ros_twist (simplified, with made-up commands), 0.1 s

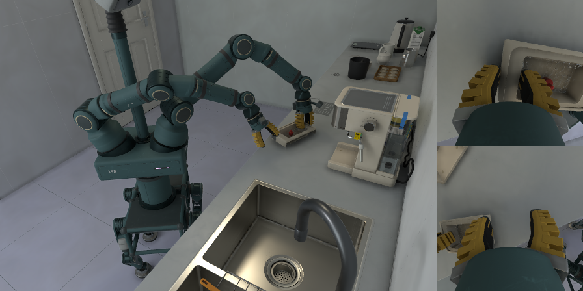R 140 555 874, 27 48 -83, 48 -82 -31, 57. L -19 760 838, 25 9 -96, 51 -86 5, 31. Camera 1173 344 1550, -83 0 -55, 4 100 -7

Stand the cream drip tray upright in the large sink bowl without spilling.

right_twist: {linear: {x: -0.002, y: 0.002, z: -0.005}, angular: {x: 0.00, y: 0.00, z: 0.00}}
right_gripper: {position: 0.056}
left_twist: {linear: {x: 0.068, y: -0.059, z: 0.004}, angular: {x: 0.00, y: 0.00, z: 0.00}}
left_gripper: {position: 0.025}
